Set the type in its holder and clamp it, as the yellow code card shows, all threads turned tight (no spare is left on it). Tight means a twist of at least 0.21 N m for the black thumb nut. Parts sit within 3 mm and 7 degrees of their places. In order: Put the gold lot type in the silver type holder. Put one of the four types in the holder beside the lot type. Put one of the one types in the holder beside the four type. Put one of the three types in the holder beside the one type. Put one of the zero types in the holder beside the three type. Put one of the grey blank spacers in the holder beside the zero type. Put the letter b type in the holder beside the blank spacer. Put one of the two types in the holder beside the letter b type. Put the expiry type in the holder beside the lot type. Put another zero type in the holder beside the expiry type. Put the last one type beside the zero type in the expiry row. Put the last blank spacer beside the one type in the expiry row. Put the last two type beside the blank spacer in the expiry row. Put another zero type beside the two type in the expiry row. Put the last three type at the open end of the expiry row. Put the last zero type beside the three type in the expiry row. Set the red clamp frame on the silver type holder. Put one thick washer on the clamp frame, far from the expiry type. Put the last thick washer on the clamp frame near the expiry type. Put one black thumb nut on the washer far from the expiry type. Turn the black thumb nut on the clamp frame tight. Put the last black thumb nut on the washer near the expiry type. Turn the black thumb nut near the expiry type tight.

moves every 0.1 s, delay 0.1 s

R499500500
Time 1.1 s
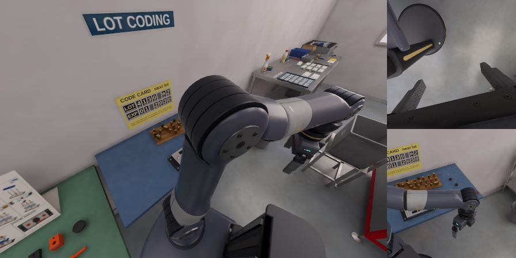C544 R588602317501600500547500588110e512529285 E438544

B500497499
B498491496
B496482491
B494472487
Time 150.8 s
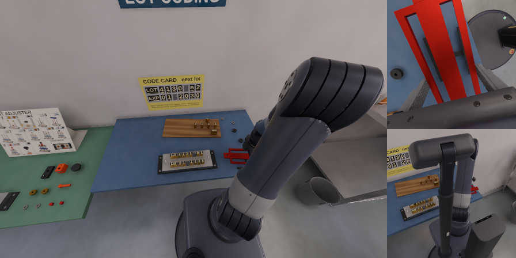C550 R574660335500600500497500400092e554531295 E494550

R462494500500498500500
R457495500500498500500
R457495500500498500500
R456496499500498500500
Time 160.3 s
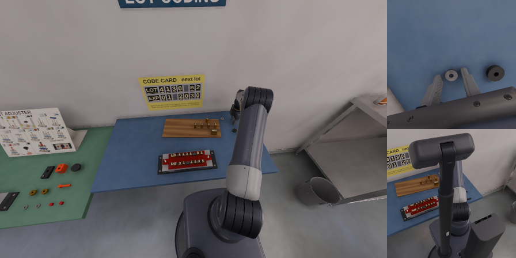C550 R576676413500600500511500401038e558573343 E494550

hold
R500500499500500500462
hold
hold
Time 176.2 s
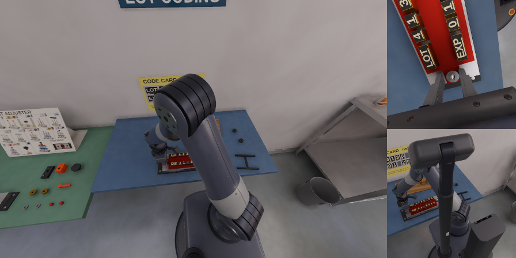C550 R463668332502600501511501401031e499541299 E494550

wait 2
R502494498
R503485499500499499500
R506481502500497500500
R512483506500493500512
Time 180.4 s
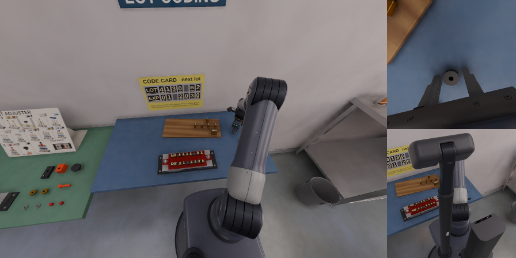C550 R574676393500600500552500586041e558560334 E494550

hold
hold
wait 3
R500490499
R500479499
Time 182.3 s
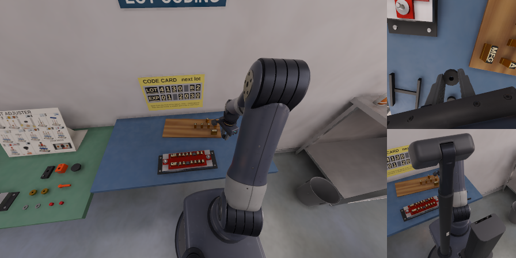C550 R547658364500600501445500584027e542536308 E494550

R458504454499451500500
R461505457500454501500
R470506467500464501500
R481505478500476501500
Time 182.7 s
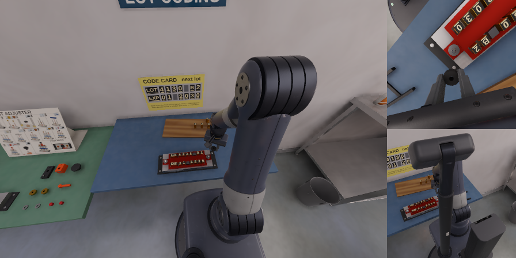C550 R529659344500600500403500525027e535531298 E494550

R491503489499488501500
R497501497
R500500501500500500500
hold
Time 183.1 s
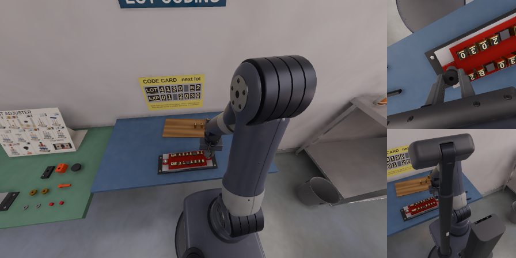C550 R524661338500600500400500503027e532530296 E494550

hold
R501502500
R501505500500500499500
R501506500
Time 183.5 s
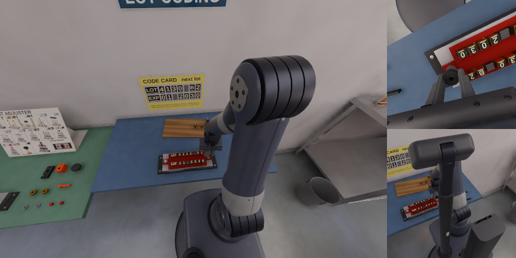C550 R524661339500600500400500503027e532530296 E494550

R500505500
R500505499
R501505499
R501505500
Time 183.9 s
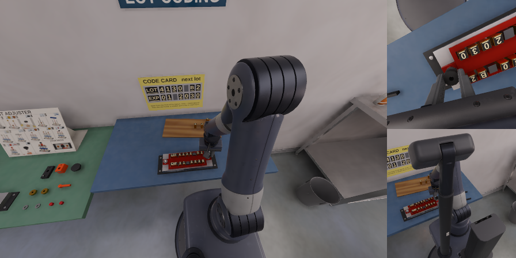C550 R524664339501600500400501503027e531531299 E494550

R500504500
hold
hold
R501502499500525501500
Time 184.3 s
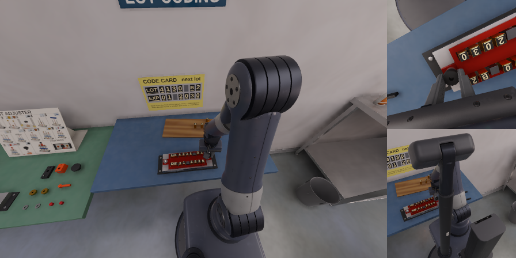C550 R524665339501600500400501503027e531532300 E494550

R501502499500550501500
R501502499500559500500
R501502499500560500500
R501501499500561500500
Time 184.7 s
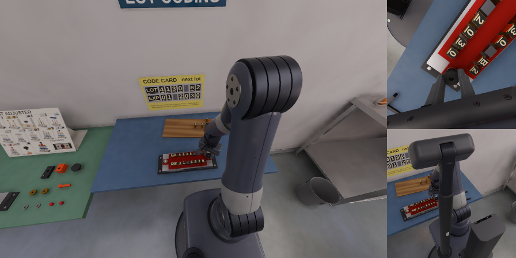C550 R524665339500600500418500557027e532532300 E494550

R500501499500561500500
R500501499500561500500
R500501499500560500500
R500501499500560500500
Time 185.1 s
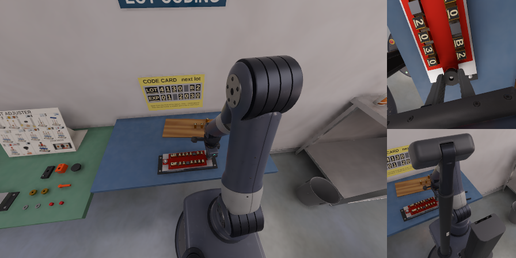C550 R524665338500600500494500600027e531532300 E494550

R500501500500560500500
R500501500500560500500
R500501500500561500500
R500501500500560500500
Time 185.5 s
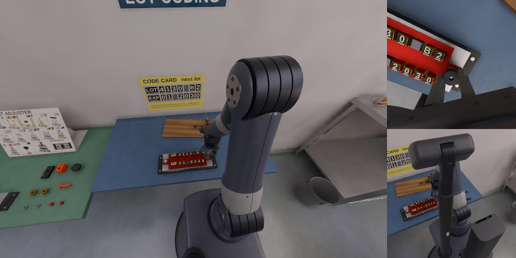C550 R524665338500600501574500567027e532532300 E494550

R500501500500561500500
R500501500500562500500
R500501500500561500500
R500501500500561500500
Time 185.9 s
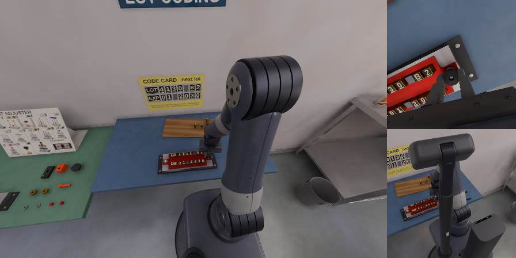C550 R524665338500600501600500496027e531532300 E494550

R500501500500560500500
R501501500500561500500
R501500500500560500500
R501500500500561501500
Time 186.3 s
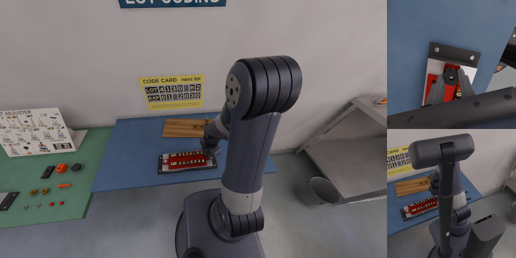C550 R524666338500600501550501413027e531532300 E494550

R501500500500561501500
R501500500500560500500
R501500500500560500500
R501500500500560501500
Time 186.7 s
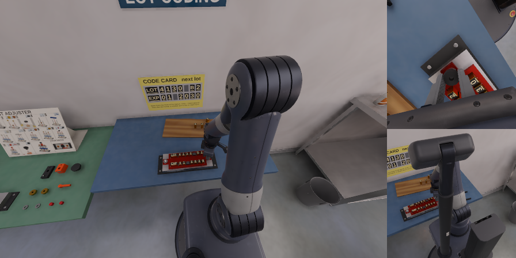C550 R524666339500600501473501404027e531532300 E494550

R501500500500556500500
R501500500500536500500
R501500500500513501500
hold
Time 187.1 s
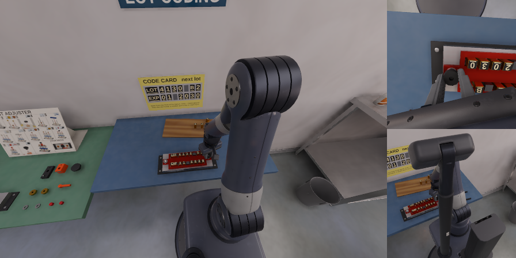C550 R524666339500600501409501458027e531532301 E494550

hold
R501500500500499500510
R501500500500499500508
hold
